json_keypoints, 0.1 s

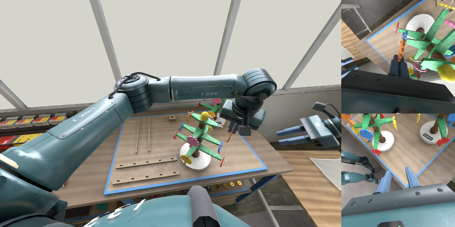R 496 -368 243, 15 63 -76, 97 -25 -1, 40. L 449 -152 293, 22 -11 -97, 40 92 -1, 4. Base. Camera 113 18 617, 75 16 -64, 21 -98 0
{"right": {"points": [477.2, -442.9, 335.1, 467.0, -360.4, 243.6, 524.7, -375.2, 243.2]}, "left": {"points": [422.1, -139.1, 409.6, 453.7, -141.2, 293.3, 444.3, -162.8, 293.5]}, "base": [0.0, 0.0, 0.000]}

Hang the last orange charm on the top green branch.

{"right": {"points": [477.2, -442.8, 335.3, 466.9, -360.3, 243.9, 524.7, -375.1, 243.4]}, "left": {"points": [430.7, -130.0, 410.6, 462.5, -134.9, 294.6, 453.9, -153.3, 294.8]}, "base": [0.1, -0.1, 0.000]}
